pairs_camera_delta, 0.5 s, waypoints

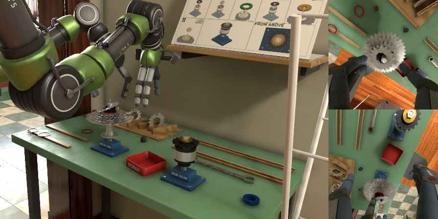R -42 -41 963, -5 96 28, -27 26 -93, 126, tips 0 -75 146, 12 74 147, -12 74 147. L -171 -52 1031, -5 96 28, 100 7 -6, 72, tips 0 45 146, 12 -44 147, -12 -44 146. Base. Camera 435, 5 -96 -28

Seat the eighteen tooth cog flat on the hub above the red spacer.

R: position x=+0 y=+0 z=+0 index index_x=+0 index_y=+0 index_z=+0 middle middle_x=+0 middle_y=+0 middle_z=+0 | L: position x=-8 y=+20 z=+6 rotation rx=+0.1 ry=-3.8 rz=-1.1 grip=-1 thumb thumb_x=+0 thumb_y=+0 thumb_z=+0 index index_x=+0 index_y=+0 index_z=+0 middle middle_x=+0 middle_y=-1 middle_z=-1 | base forward=+1 left=+1 turn_left=+0.0
